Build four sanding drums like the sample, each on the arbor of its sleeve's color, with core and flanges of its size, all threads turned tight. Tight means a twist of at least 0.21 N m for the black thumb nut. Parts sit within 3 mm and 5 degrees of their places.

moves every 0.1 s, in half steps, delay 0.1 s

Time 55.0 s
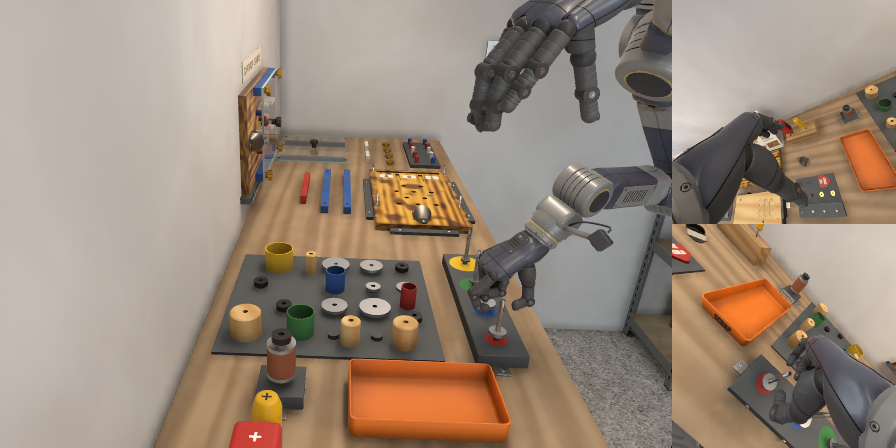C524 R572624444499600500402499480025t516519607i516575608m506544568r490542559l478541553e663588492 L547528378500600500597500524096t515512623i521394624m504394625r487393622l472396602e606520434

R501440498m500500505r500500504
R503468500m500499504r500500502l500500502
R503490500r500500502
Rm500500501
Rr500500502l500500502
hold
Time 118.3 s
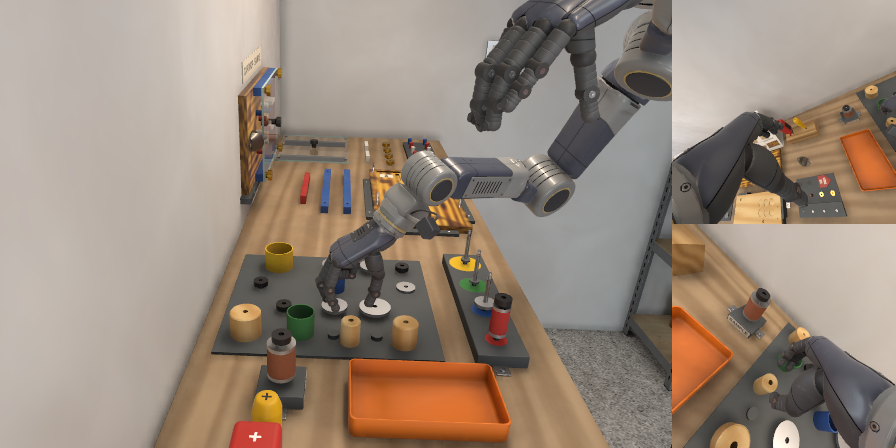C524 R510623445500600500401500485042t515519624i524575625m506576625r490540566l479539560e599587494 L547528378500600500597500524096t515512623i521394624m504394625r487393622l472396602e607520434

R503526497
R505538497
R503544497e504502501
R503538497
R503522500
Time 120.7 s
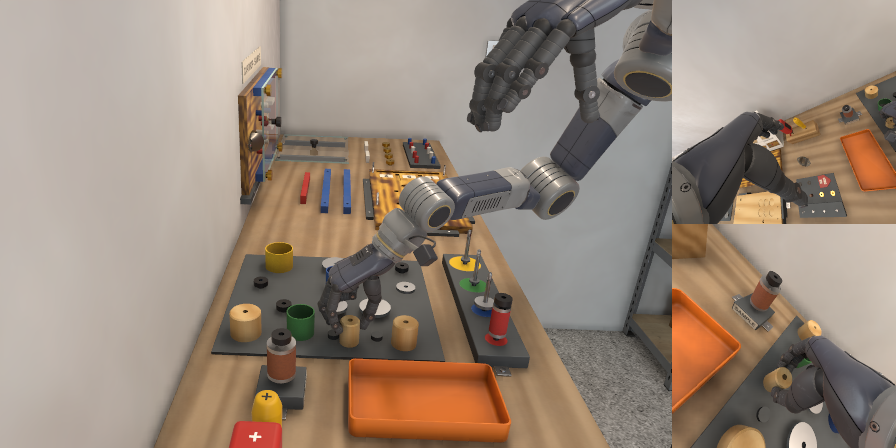C524 R510633444500600500401500485026t515527624i524569625m506568625r490540561l479539556e601588493 L547528378500600500597500524096t515512623i521394624m504394625r487393622l472396602e607520434

R503458500500502500500l500500498
R504430501500508500500r500501497l500501498
R512408502500516500500
R531404507500524500500
R553414515500528500500r499501499l500501499e503502500
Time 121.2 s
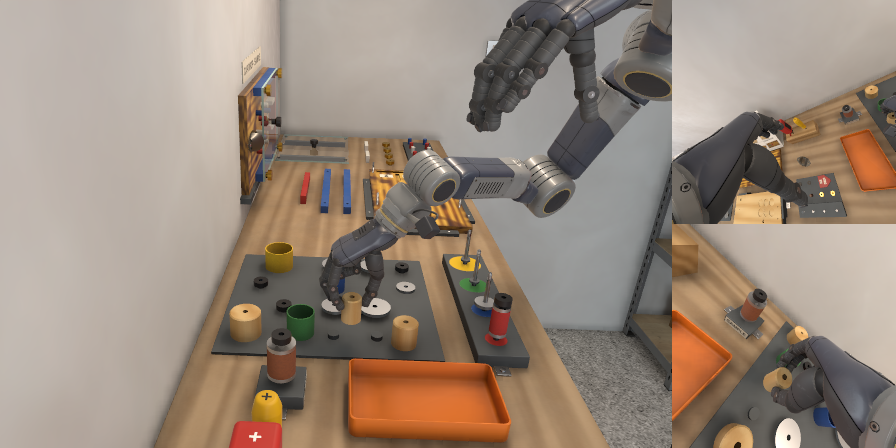C524 R511619445500600500400500491026t515527624i524569625m506568625r491541557l479540553e599587493 L547528378500600500597500524096t515512623i521394624m504394625r487393622l472396602e607520434

R578442525500530500500e530514501
R594470530501530498500
R603490532501530498500r500502499l500501499
R606498532501532498500
R606500532501532498500
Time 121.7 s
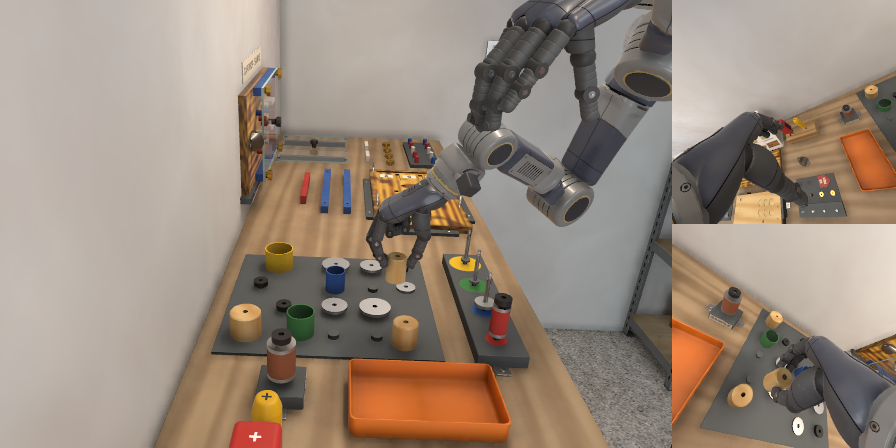C524 R531606452499600500402499519026t515527624i524569625m506568625r490542556l478541552e611592492 L547528378500600500597500524096t515512623i521394624m504394625r487393622l472396602e607520434

R604502531501530498500
R603502532501530498500
R603502532501530498500
R595502529501528498500
R583502524501524498500e605474460
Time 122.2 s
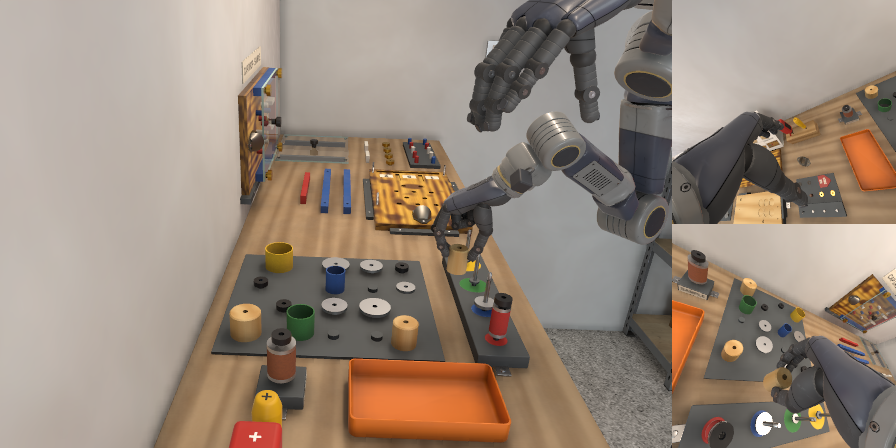C524 R559606461499600500411500546026t515527624i524569625m506568625r490543556l478542551e642595481 L547528378500600500597500524096t515512623i521394624m504394625r487393622l472396602e607520434

R560502518501516498500
R537502512501510498500
R517500504
R506500502
R503500500
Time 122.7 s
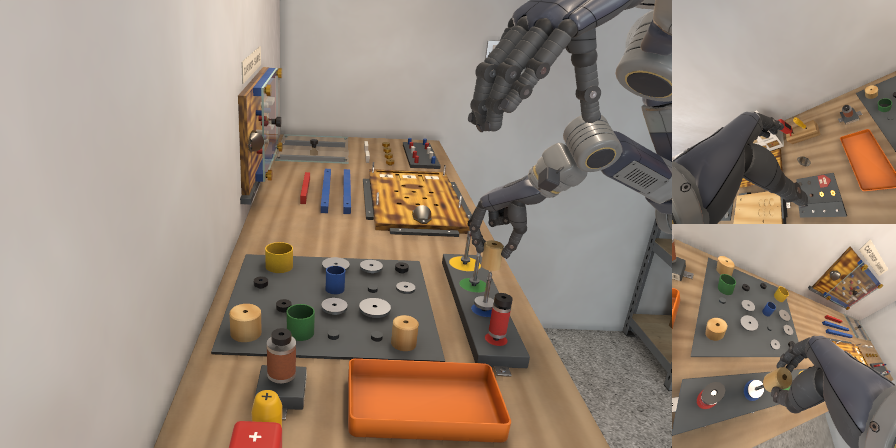C524 R572606465500600500418500558026t515527624i524569625m506568625r490543556l478542551e660590474 L547528378500600500597500524096t515512623i521394624m504394625r487393622l472396602e606520434

hold
hold
hold
R503506500
R504512498
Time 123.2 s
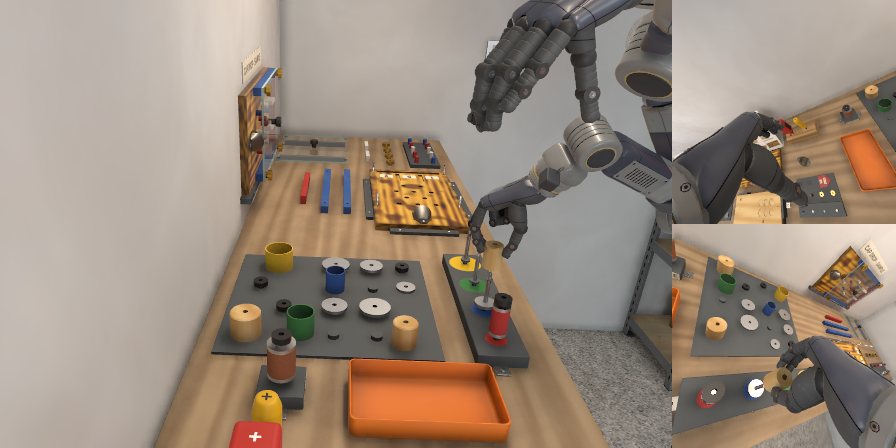C524 R572606465500600500418500558026t515527624i524569625m506568625r490543556l478542551e660590474 L547528378500600500597500524096t515512623i521394624m504394625r487393622l472396602e606520434

R504514498
R503512500
R503514500
R503518500
R503530500
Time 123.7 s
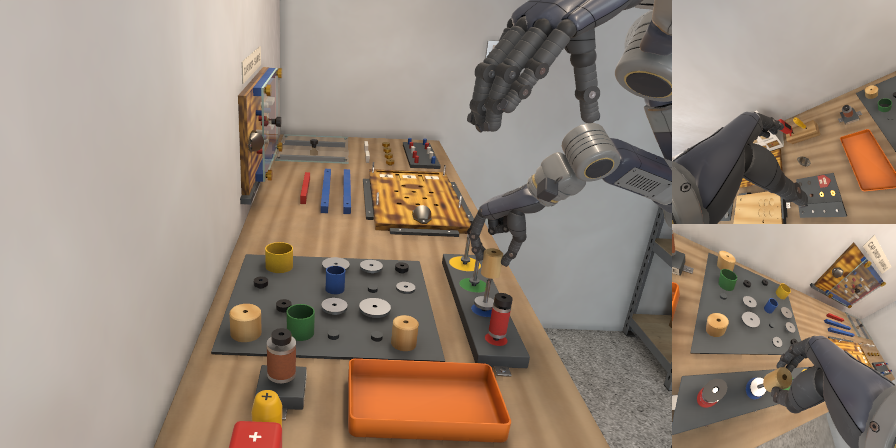C524 R573611465500600500418500558026t515527624i524569625m506568625r490543556l478542551e664588474 L547528378500600500597500524096t515512623i521394624m504394625r487393622l472396602e606520434

R503542500
R503548500
R503548500
R501536498
R503522500
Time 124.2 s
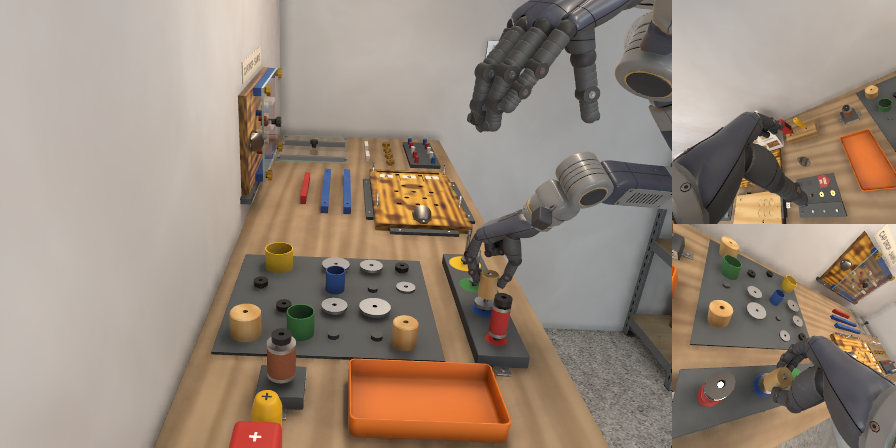C524 R573622465500600500418500558026t515527624i524568625m506568625r490543556l478542551e669586473 L547528378500600500597500524096t515512623i521394624m504394625r487393622l472396602e606520434

R503508500
hold
hold
Rt500507498i500497499m500497499
Rt500501500i500499500m500499500
R501496498t500498500i500501500m500502500
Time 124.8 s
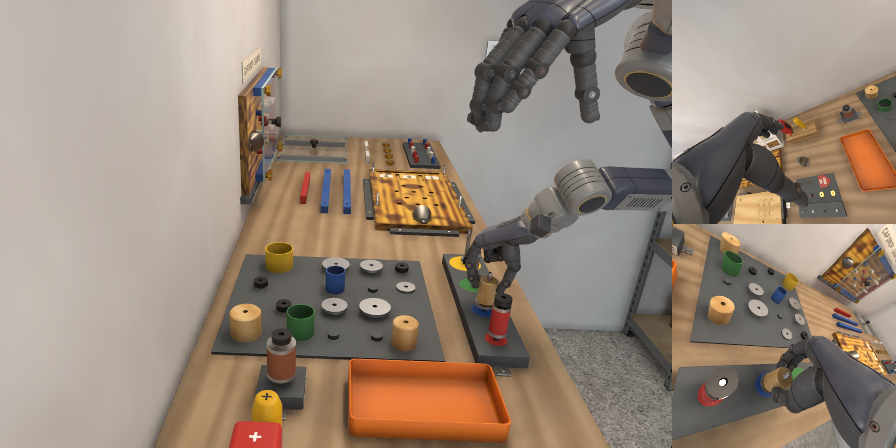C524 R573624465500600500418500558026t515527624i524569625m506568625r490543556l478542551e669585473 L547528378500600500597500524096t515512623i521394624m504394625r487393622l472396602e606520434

R501492498t500497500i500503500m500503500
R503474500t500497500i500504500m500504500
R499454502500498500500t500492500i500508500m500507500r500499502l500499501
R475446508500490500500i500506500r500497503l501498505
R448450517500482500500r500499505l500499503
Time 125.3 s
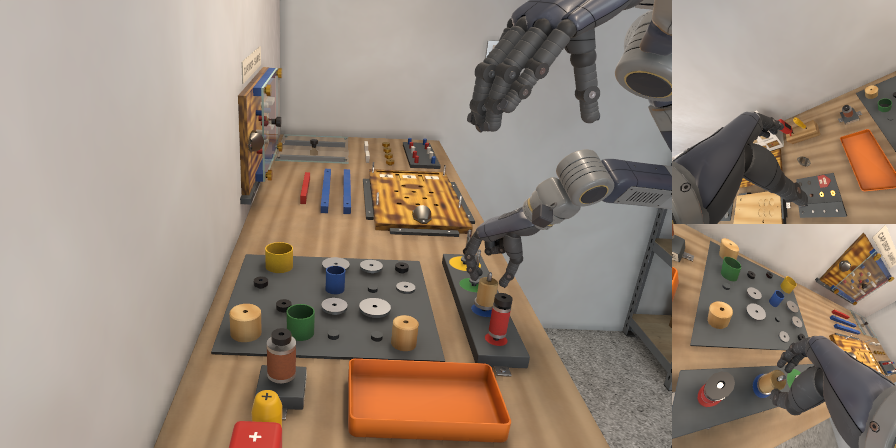C524 R572619465500600500418500557036t515522624i524574625m506573625r490543556l478542551e668586473 L547528378500600500597500524096t515512623i521394624m504394625r487393622l472396602e606520434

R424470526500480500500r500499503l501499505
R412492529500480500500t500499500r500500502l500499504
R408504531500480500500r500501504
R409508532499480502500r500500504l500499502
R411512530500480503500r500500502
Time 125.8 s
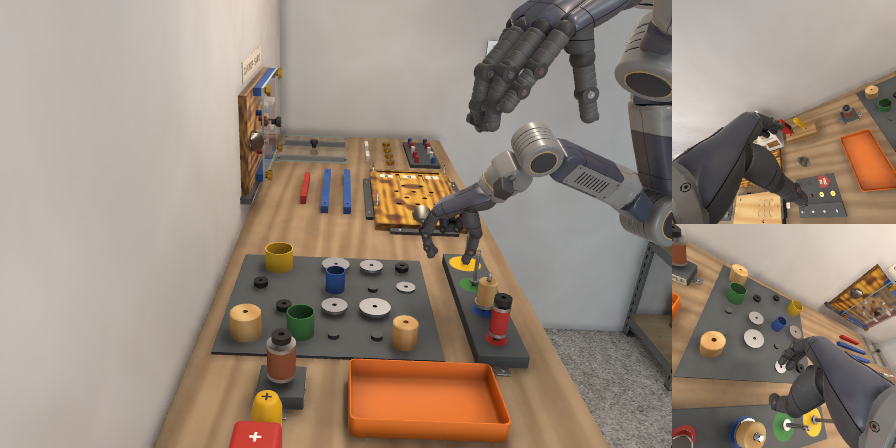C524 R552613472501600500409501542045t515517624i524577625m506577625r490541562l478539558e645595479 L547528378500600500597500524096t515512623i521394624m504394625r487393622l472396602e606520434

R412518529500480503500r500500502l501500501
R411520530499480502500r500499501
R411520530500480500500
R410520527502478501500r500499501
R412520529500480503500e430482544
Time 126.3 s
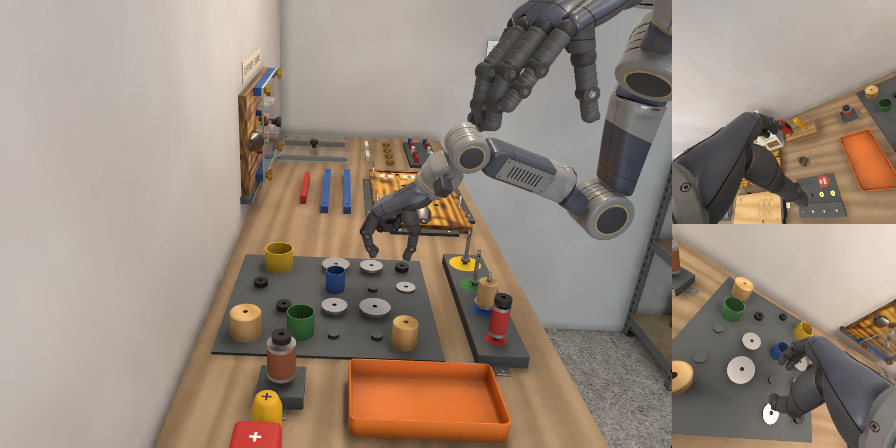C524 R526618480501600500403501523045t515517624i524578625m506577625r490540565l479539559e623595488 L547528378500600500597500524096t515512623i521394624m504394625r487393622l472396602e607520434

R422516526499482502500
R433514522499484502500
R453510513500488503500
R471506507500494503500
R489502501
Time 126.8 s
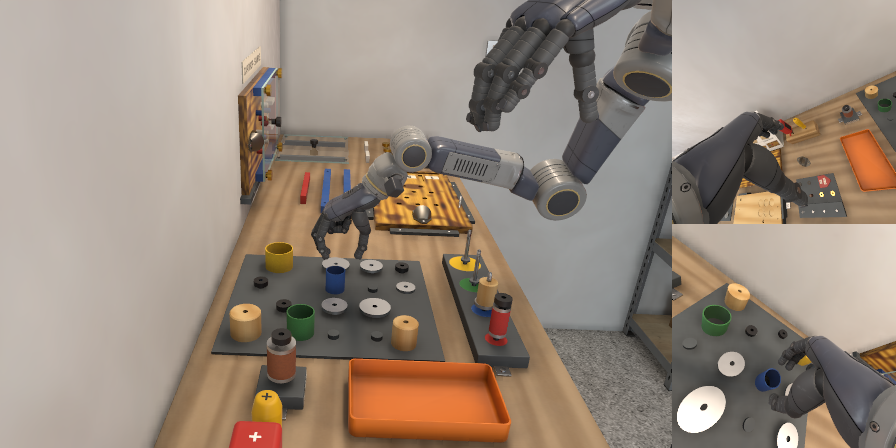C524 R506622487500600500400500507045t515517624i524578625m506577625r490540566l479539559e607590497 L547528379500600500597500524096t515512623i521394624m504394625r487393622l472396602e607520434

hold
R504500498
hold
hold
hold
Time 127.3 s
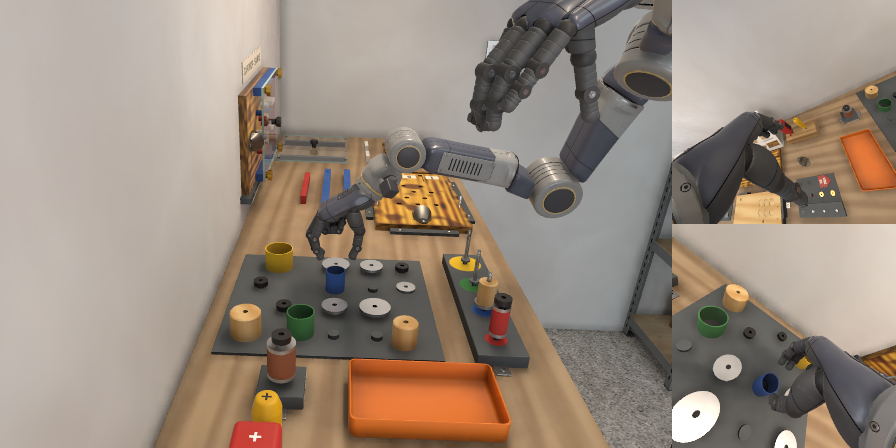C524 R504623488500600500400500506045t515517624i524578625m506577625r490540566l479539559e606589497 L547528378500600500597500524096t515512623i521394624m504394625r487393622l472396602e607520434

R503500497
hold
hold
hold
R503514497
R503530497
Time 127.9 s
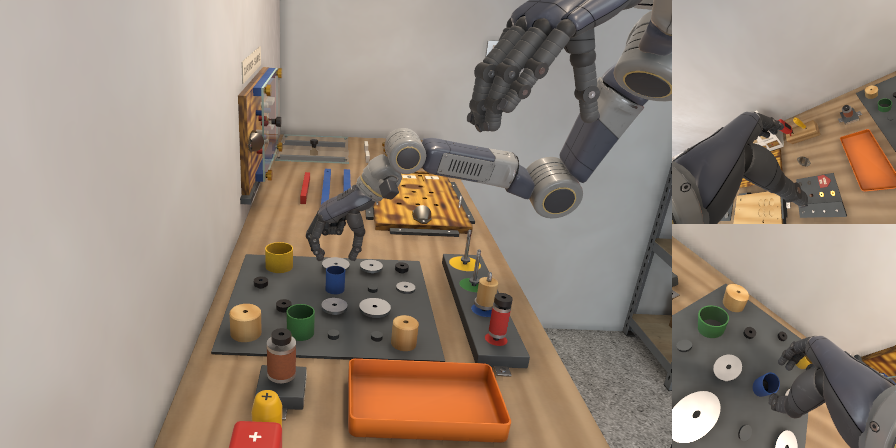C524 R504623487499600500400499506045t515517624i524578625m506577625r490540566l479539559e606589497 L547528378500600500597500524096t515512623i521394624m504394625r487393622l472396602e607520434

R504542498
R503544500
R503534500
R501518498
R501506498
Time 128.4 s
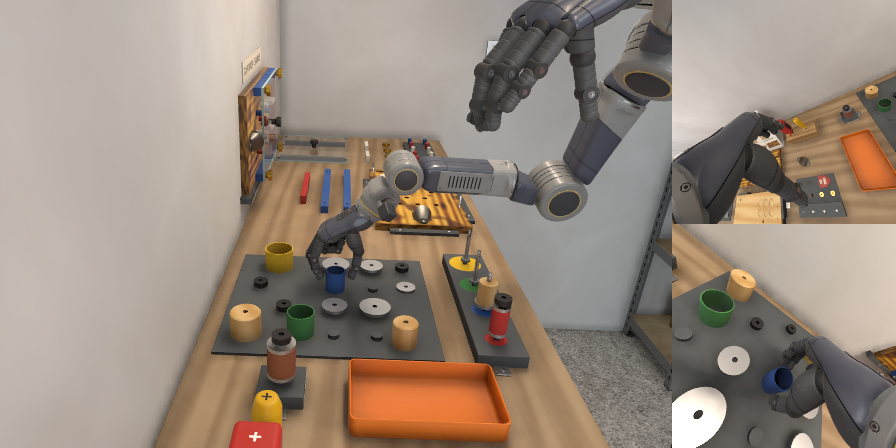C524 R504634487500600500400500506045t515517624i524578625m506577625r490540566l479539559e608590496 L547528378500600500597500524096t515512623i521394624m504394625r487393622l472396602e607520434

hold
R503498500
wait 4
R503496500
hold
hold
hold
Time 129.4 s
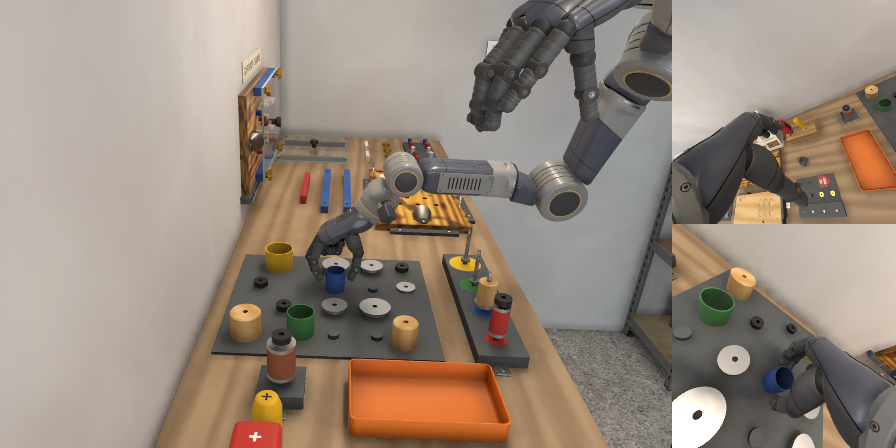C524 R504634488500600500400500506045t515517624i524578625m506577625r490540566l479539559e608590496 L547528378500600500597500524096t515512623i521394624m504394625r487393622l472396602e607520434

Rt500508500i500492500m500492500
R503496497t500502500i500499500m500500501
Rt501507500i499497500m500498500r500500499l500500499
R503496500t500504500i500495500m500495500r499500500l500500501
R503496500i500495500m500495500
Rt500499500i500495500m500498500r500500501l500500501
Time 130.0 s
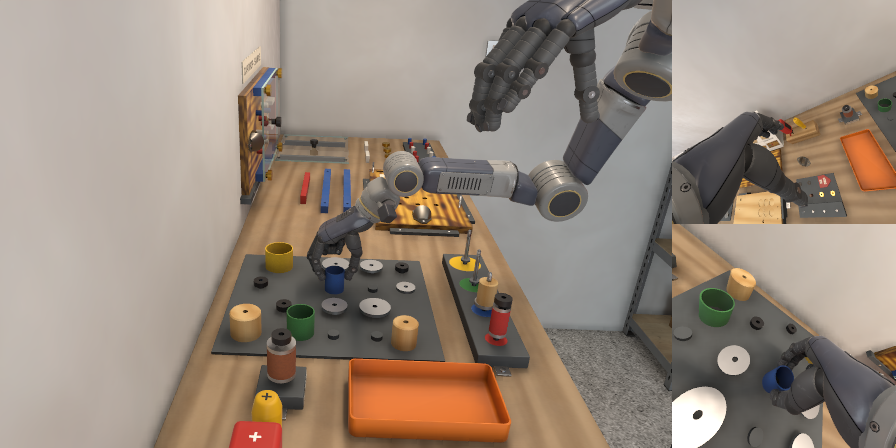C524 R504634487500600500400500506034t515523624i524571626m506572625r490540566l479539559e608590496 L547528378500600500597500524096t515512623i521394624m504394625r487393622l472396602e607520434

Rt501504499i500500499l500500499
Rt501510498i499499499m500498499r500501498l500500498
R501494498r500500497l501500497
R501478498t500506499m500497499r500500497
R504456498t500506499i500496500m500496499r500500497l501501497
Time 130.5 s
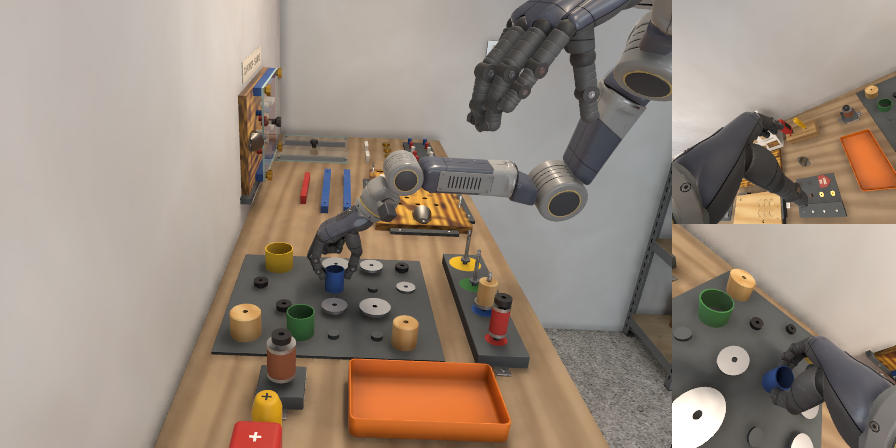C524 R504633487500600500400500506032t515525624i523572625m506572625r490540564l479539558e608590496 L547528378500600500597500524096t515512623i521394624m504394625r487393622l472396602e607520434

R507426498500506500500r500500497
R515402494500512500500m500495499r500500497l500500498
R541402485500518500500t501507498i499496499r500500497l500500498
R567422478501522498500t501509498i499495499m500495498l500500498
R591452471501522498500t501510498m500495498r500501497l500501498
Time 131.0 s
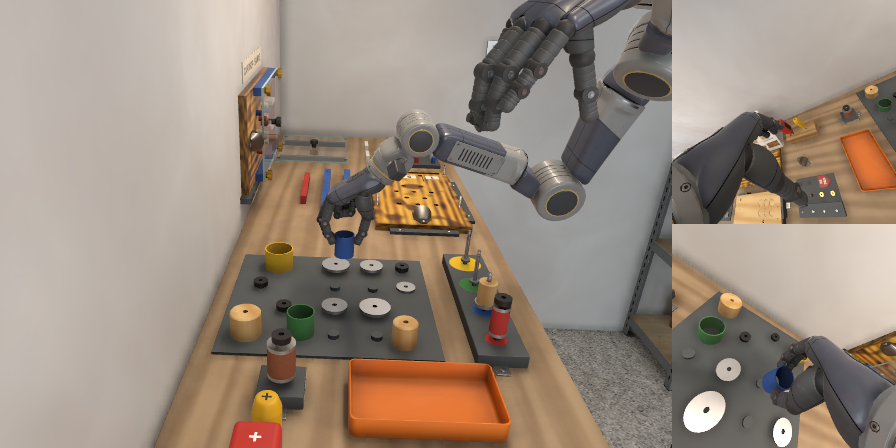C524 R510612486499600500401499517032t515524624i523571625m506571625r490540560l479540554e607590496 L547528378500600500597500524096t515512623i521394624m504394625r487393622l472396602e607520434

R604478464500522500500t501511498l500501498
R611494462498522499500
R611500462500522497500r500501499l500501499
R610502463501522498500
R610502463501522498500
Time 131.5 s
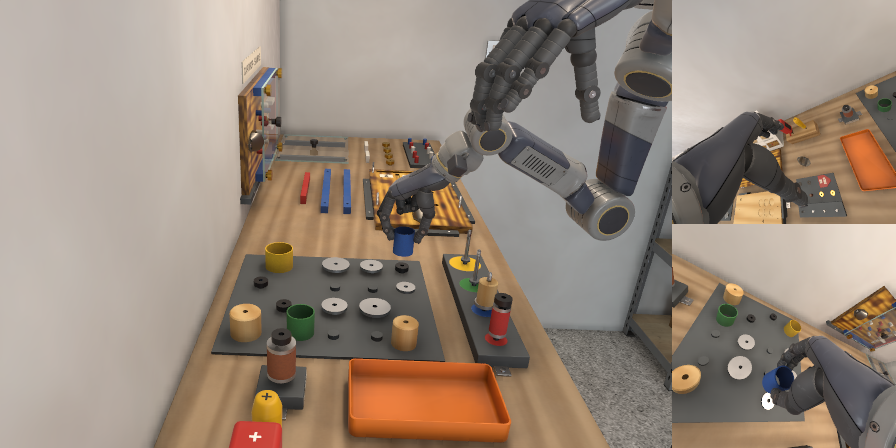C524 R538607477499600500407499537031t515525624i523571625m506571625r490541557l478541552e625595486 L547528378500600500597500524096t515512623i521394624m504394625r487393622l472396602e607520434

R611502462500522497500t500510498i500495499r499501499l500500499
R610502463500522497500e595486469
R600502466500520500500
R587500470500518500500
R562502478501512498500
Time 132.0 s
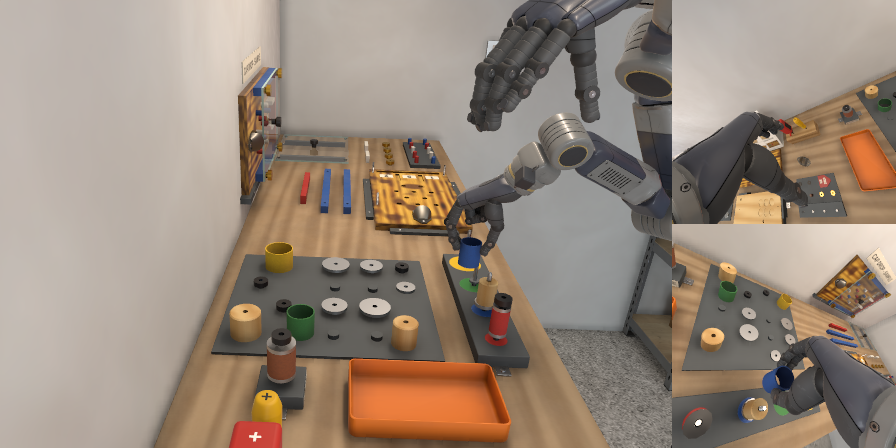C524 R565607468499600500416499555031t515525624i524570625m507571625r490542556l478542551e652593477 L547528378500600500597500524096t515512623i521394624m504394625r487393622l472396602e607520434

R539502488501508498500
R521502494
hold
hold
hold
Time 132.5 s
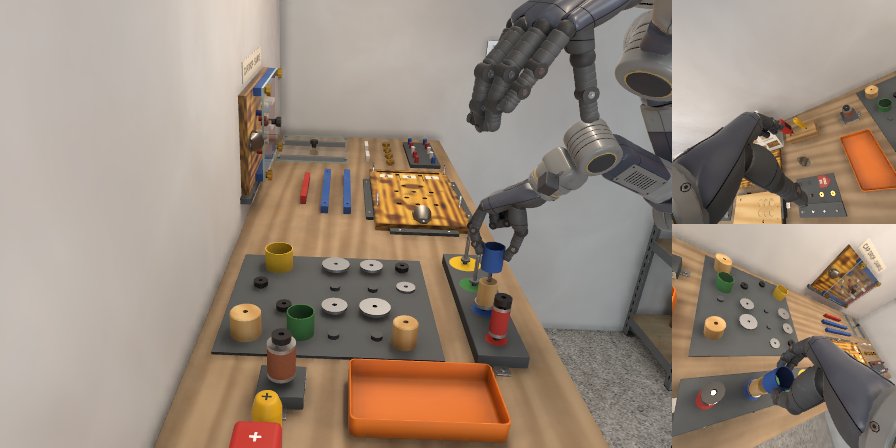C524 R572608465500600501419499559031t515525624i524570625m507571625r490542556l478542551e660590477 L547528378500600500597500524096t515512623i521394624m504394625r487393622l472396602e606520434

hold
hold
R501518498
R503536497500498500500
R503532497498484499500
R504518498500470500500t502510498r500501500
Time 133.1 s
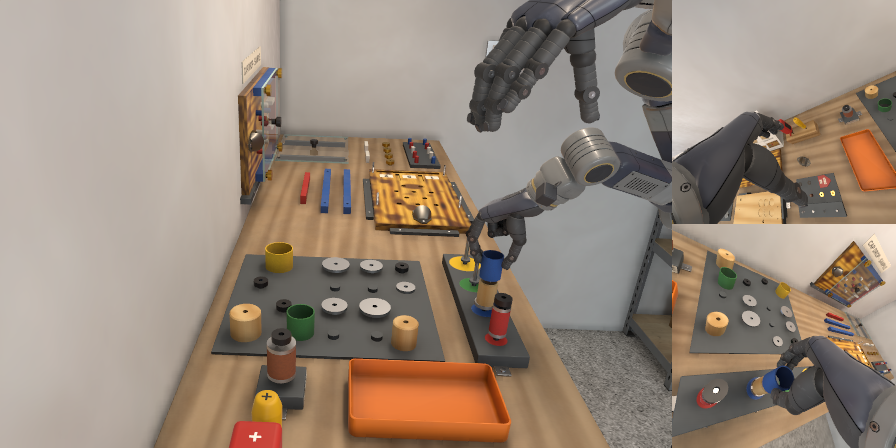C524 R573613465500600501418500557031t515525624i524570625m507571625r490542556l478542551e663589476 L547528378500600500597500524096t515512623i521394624m504394625r487393622l472396602e607520434

R503514500499464502500
R503514500499464502500
R503520500502472501500
R503528500502480501500
R503530500t501509498i499496499
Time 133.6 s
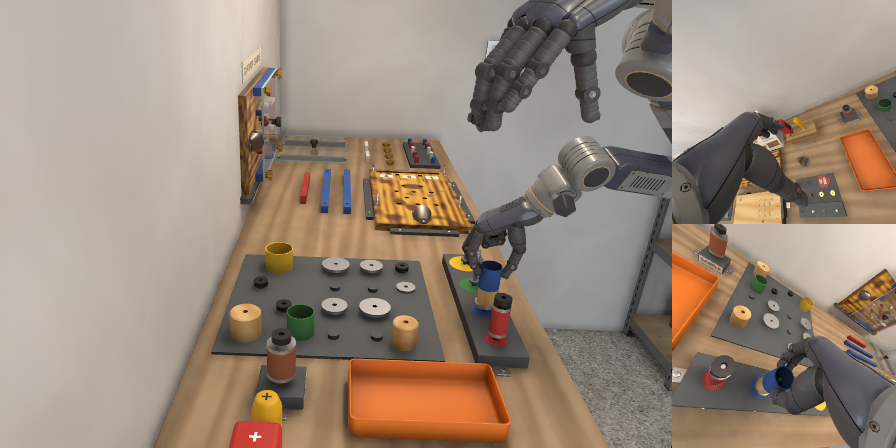C524 R573618465500600501405500531031t516524624i524570625m507571625r490543556l478542551e672584477 L547528378500600500597500524096t515512623i521394624m504394625r487393622l472396602e606520434

R503526500t500507499m500497500
R503524500500500500500
R503520500i500497499
R501512498l501500501
hold
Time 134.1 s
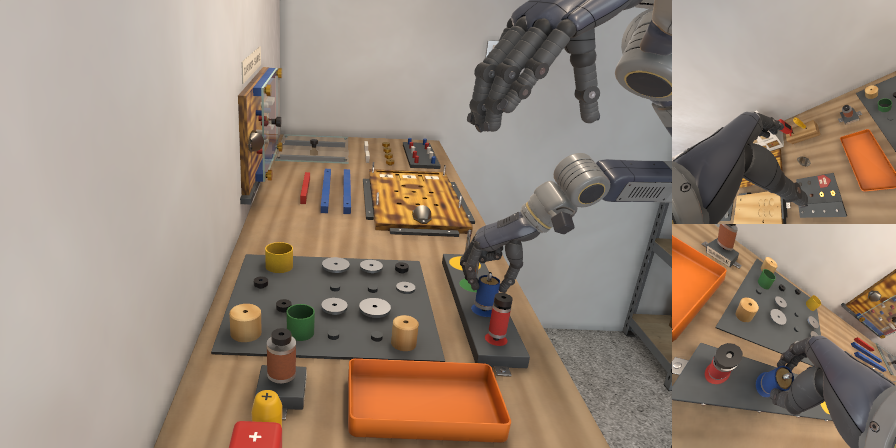C524 R573625465500600501404500528032t515524624i524571625m507571626r490543556l478542551e674583477 L547528378500600500597500524096t515512623i521394624m504394625r487393622l472396602e606520434

hold
hold
R503498500t501504499i500498500m500498499
Rt500501500i500499500m500499500
R503496500t500499500i500501500m500501500
R501492498t500497500i500503500m500503500
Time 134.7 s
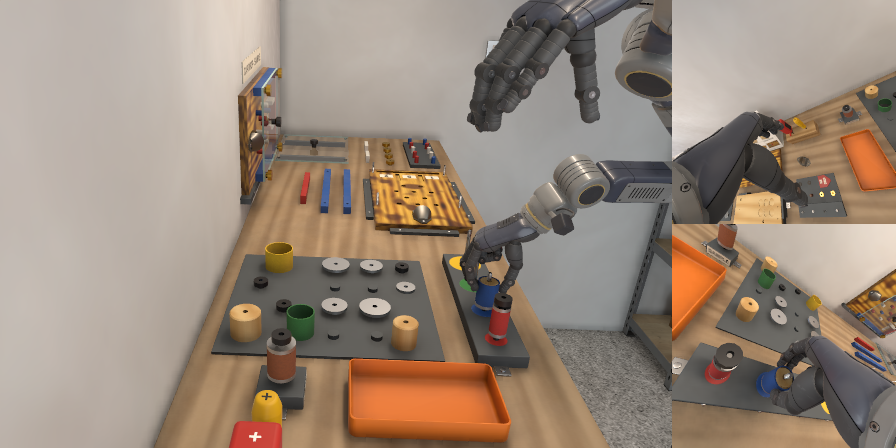C524 R573625465500600501404500528033t515523624i524571625m507572626r490543556l478542551e674582477 L547528378500600500597500524096t515512623i521394624m504394625r487393622l472396602e606520434

R501472498t500496500i500504500m500504500
R497450503500502500500t500492500i500508500m500508500r500499502l500499502
R475444518500506500500t500485500i500514500m500514500r500497504l500498504
R445450535500510500500i500511500m500511500r500499503l500499503
R422470548500512500500t500492500r501497504l501498503
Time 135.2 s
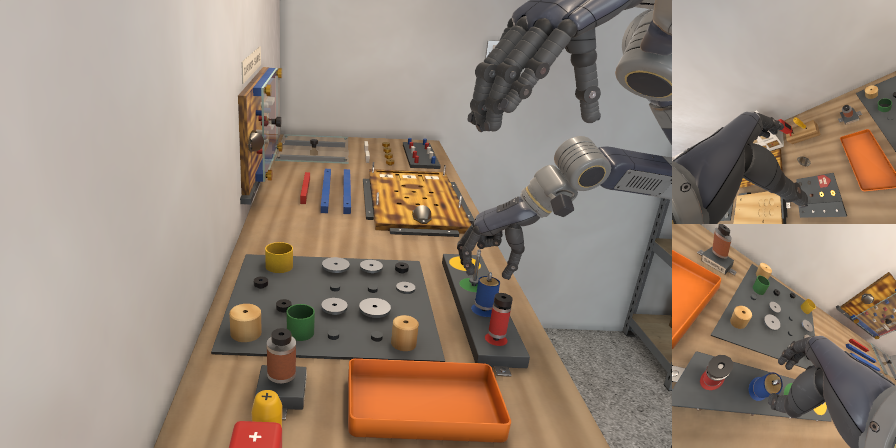C524 R570616467500600501405500530052t515514625i524581625m507581626r490542559l478540553e669586477 L548528378500600500597500524096t515512623i521394624m504394625r487393622l472396602e606520434

R410492556500512500500i499502500r500498504l501498503
R409506560500514500500
R411512559500514500500r500500502
R412516557499514502500r500501502l500500501
R413520556500512503500
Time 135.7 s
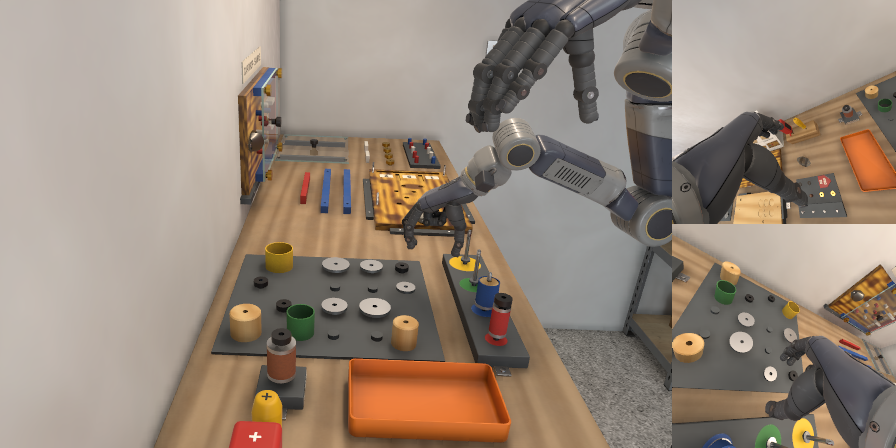C524 R546614482501600500409500541066t515506625i523587625m507587626r490539564l479538557e641595480 L547528378500600500597500524096t515512623i521394624m504394625r487393622l472396602e607520434

R413524556502512501500l500501501
R412524557502514501500r500500501
R410524556500514503500r500500501l501501501
R414524554500512503500
R424520549500512503500
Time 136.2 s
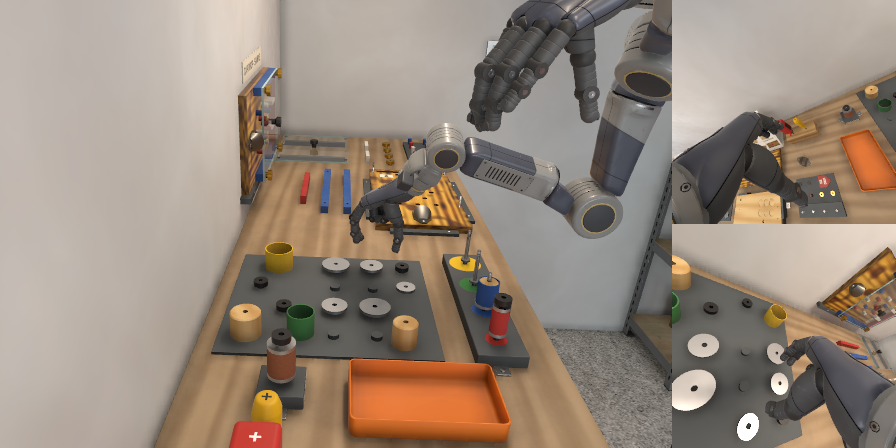C524 R521621497501600500415500552066t515506625i523587625m507587626r490540566l479539559e618594487 L547528378500600500597500524096t515512623i521394624m504394625r487393622l472396602e607520434

R434516539502510501500e439478527
R452512528502506501500
R472508518502504501500
R489502507
hold
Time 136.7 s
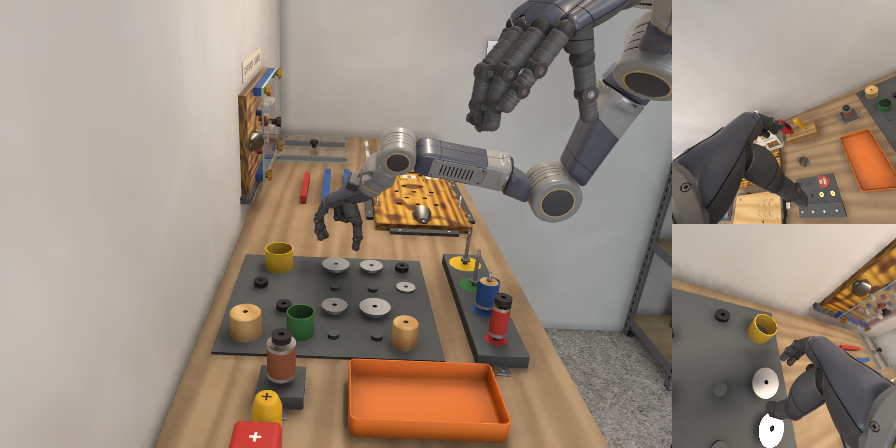C524 R505625508501600500419500559066t515506625i523587625m507587626r490540566l479539559e604589493 L547528378500600500597500524096t515512623i521394624m504394625r487393622l472396602e607520434

R503498497
hold
hold
hold
R503518500
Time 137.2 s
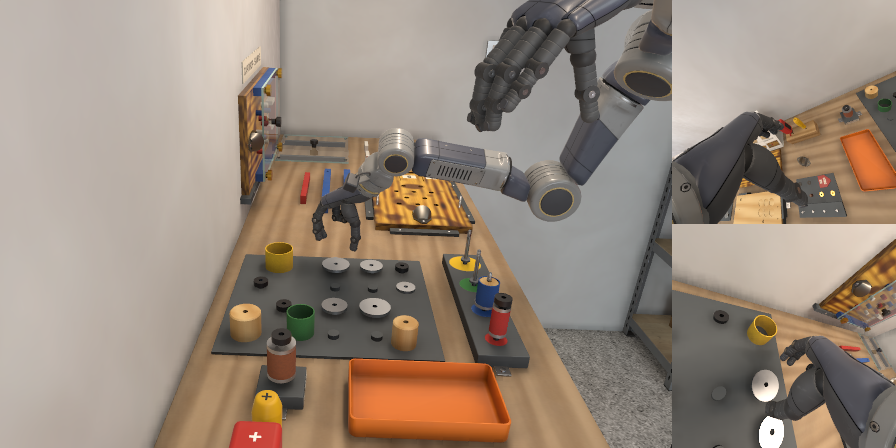C524 R504625508500600501419500559066t515506625i523587625m507587626r490540566l479539559e604589493 L547528378500600500597500524096t515512623i521394624m504394625r487393622l472396602e607520434

R503538500
R504552498
R503554497
R501542498
R501524498
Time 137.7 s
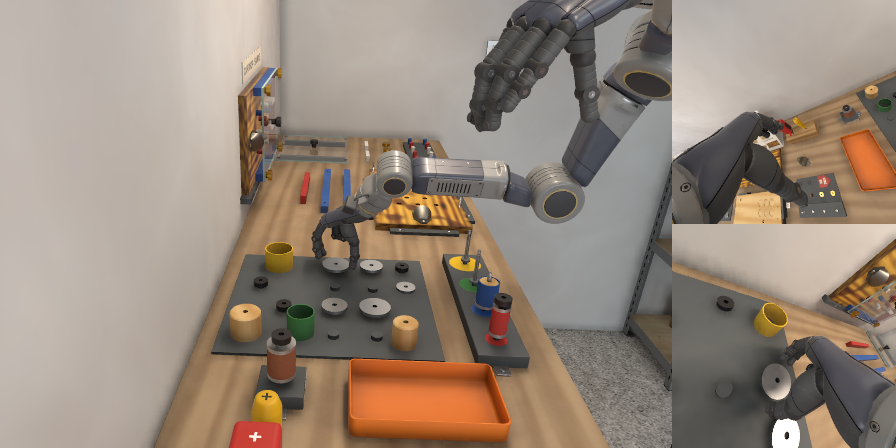C524 R504637508500600501419500559066t515506625i523587625m507587626r490540566l479539559e605590492 L547528378500600500597500524096t515512623i521394624m504394625r487393622l472396602e607520434

R503508500
hold
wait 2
Rt500503500i500495500m500496500
Rt500509500m500495500
Rt500504500i500495500m500495500
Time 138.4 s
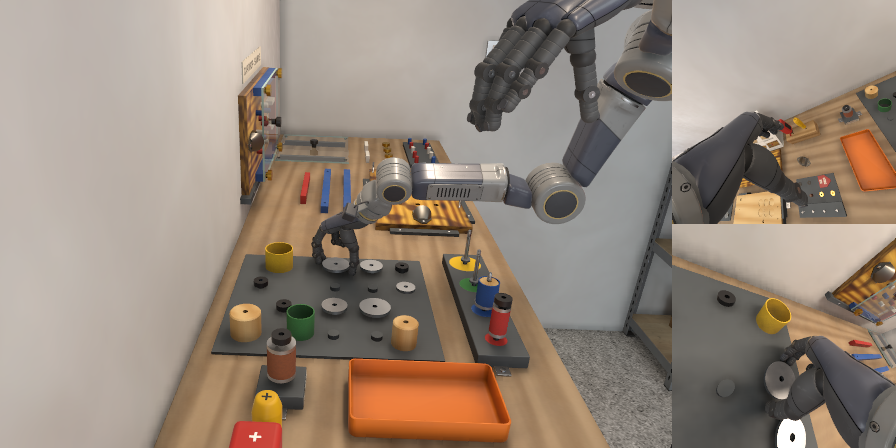C524 R504639508500600501419500559065t515506625i523586625m507587626r490540566l479539559e605590492 L547528378500600500597500524096t515512623i521394624m504394625r487393622l472396602e607520434

Rt500504500i500495500m500495500
Rt500503500i500495500m500495500
hold
Rt500501500i500499500m500498499
Rt500506499i500498500m500497499r500501498l500500499
